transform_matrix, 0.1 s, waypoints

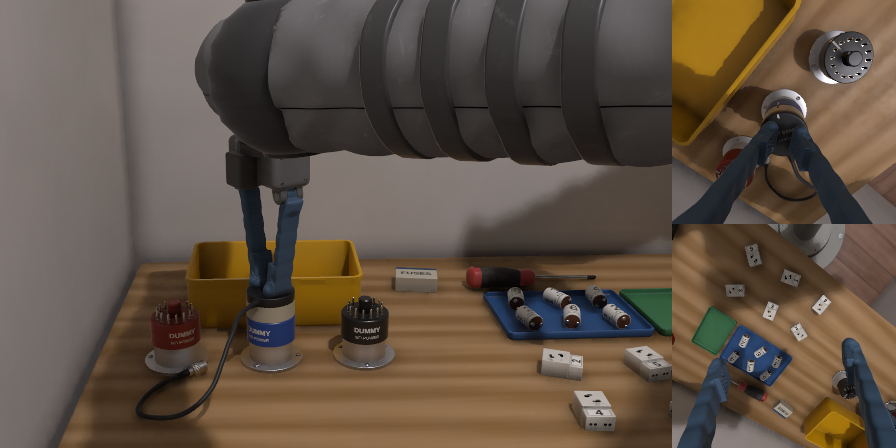R 398 -115 298, 0 0 -100, -21 98 0, 124. L 676 182 101, 0 0 -100, -100 1 0, 15. Camera -3 610 431, 75 -58 -31, -61 -80 1
right matrix: -0.979 -0.205 0.002 0.398 -0.205 0.979 0.000 -0.115 -0.002 0.000 -1.000 0.298; gripper: 0.124
left matrix: -0.006 -1.000 0.000 0.676 -1.000 0.006 -0.001 0.182 0.001 0.000 -1.000 0.101; gripper: 0.015

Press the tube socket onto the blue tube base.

right matrix: -0.979 -0.205 0.000 0.400 -0.205 0.979 0.000 -0.115 0.000 0.000 -1.000 0.298
left matrix: -0.009 -1.000 -0.004 0.676 -1.000 0.009 0.001 0.181 -0.001 0.004 -1.000 0.089
